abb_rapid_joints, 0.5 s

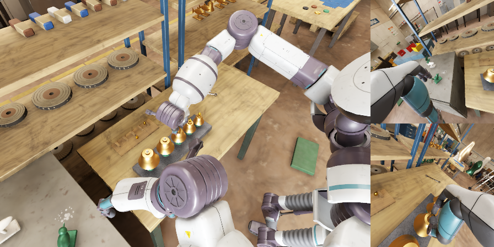R joints 134 20 -118 100 -83 103 -9, 678 -83 145, 1 0 -100, -13 -99 0, 0, tips 24 42 133, 27 70 136, 9 54 81. L joints 107 75 -44 123 75 -102 54, 594 398 437, 0 -1 -100, -97 -24 0, 119, tips 21 14 152, 30 -130 154, 6 -130 154. Torso joints 439. Base. Camera 445 544 992, 20 -61 -77, -94 -34 3
T_ROB_R: MoveAbsJ [134.0,19.9,-118.1,99.7,-83.1,102.5,-8.9], vmax, fine, tool0;
T_ROB_R: g_MoveTo 0.0;
T_ROB_R: Set_thumb [24.3,42.3,132.8];
T_ROB_R: Set_index [27.0,70.0,136.2];
T_ROB_R: Set_middle [8.8,53.8,81.5];
T_ROB_L: MoveAbsJ [107.1,74.9,-44.2,123.1,75.1,-101.9,53.7], vmax, fine, tool0;
T_ROB_L: g_MoveTo 119.0;
T_ROB_L: Set_thumb [21.5,13.7,151.9];
T_ROB_L: Set_index [29.9,-129.6,153.6];
T_ROB_L: Set_middle [5.8,-130.1,154.5];
Set_torso [438.7];
Set_base [0.0,0.0,0.0];

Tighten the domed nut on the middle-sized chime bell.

T_ROB_R: MoveAbsJ [130.3,20.8,-116.3,83.9,-54.1,101.4,33.6], vmax, fine, tool0;
T_ROB_R: g_MoveTo 0.4;
T_ROB_R: Set_thumb [24.9,50.1,129.6];
T_ROB_R: Set_index [29.1,60.6,131.4];
T_ROB_R: Set_middle [8.8,54.9,79.3];
T_ROB_L: MoveAbsJ [107.5,74.7,-43.9,123.0,75.3,-102.2,53.7], vmax, fine, tool0;
Set_torso [436.0];
Set_base [-0.1,0.0,0.0];
